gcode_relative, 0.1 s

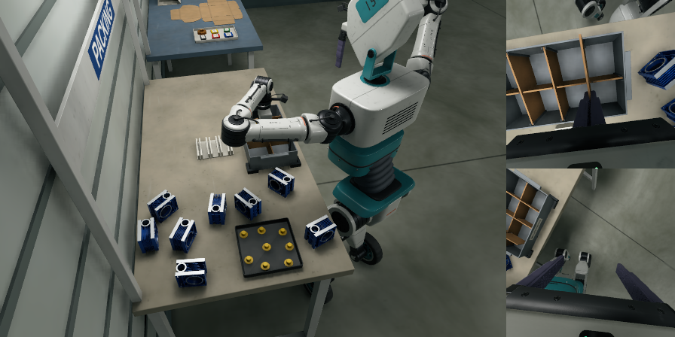R 329 -173 329, 0 0 -100, 0 -100 0, 128. L 349 282 98, -1 0 -100, -91 42 1, 3. Base. Camera -566 973 1038, 59 -41 -70, -58 -81 -1

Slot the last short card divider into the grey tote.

T2 G91 G1 X-0.2 Y-0.1 Z-10.4 A0.0 B0.0 C0.0 S0.0
